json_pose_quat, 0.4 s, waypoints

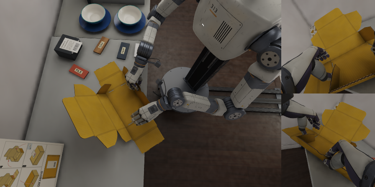R 484 -57 836, 10 34 -93, 97 18 17, 0, tips 16 34 124, 22 47 124, 5 45 122, -13 47 121, -28 49 109. L 556 75 855, 36 -18 -92, -93 1 -37, 61, tips 13 -9 124, 21 -84 125, 4 -84 125, -12 -85 122, -27 -87 109. Base. Camera 662 229 1728, -19 -26 -95, -83 55 1
{"right": {"position": [0.484, -0.057, 0.836], "rotation": [0.070, -0.616, -0.767, -0.167], "gripper": 0.000, "thumb": [0.016, 0.034, 0.124], "index": [0.022, 0.047, 0.124], "middle": [0.005, 0.045, 0.122], "ring": [-0.013, 0.047, 0.121], "little": [-0.028, 0.049, 0.109]}, "left": {"position": [0.556, 0.075, 0.855], "rotation": [0.069, -0.675, 0.709, -0.194], "gripper": 0.061, "thumb": [0.013, -0.009, 0.124], "index": [0.021, -0.084, 0.125], "middle": [0.004, -0.084, 0.125], "ring": [-0.012, -0.085, 0.122], "little": [-0.027, -0.087, 0.109]}, "base": [0.000, 0.000, 0.000]}

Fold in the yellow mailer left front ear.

{"right": {"position": [0.484, -0.058, 0.826], "rotation": [0.070, -0.617, -0.767, -0.160], "thumb": [0.020, 0.067, 0.109], "index": [0.018, 0.029, 0.115], "middle": [0.005, 0.041, 0.120]}, "left": {"position": [0.534, 0.048, 0.850], "rotation": [0.074, -0.678, 0.707, -0.189], "gripper": 0.060, "thumb": [0.016, -0.010, 0.124], "ring": [-0.013, -0.085, 0.122]}}
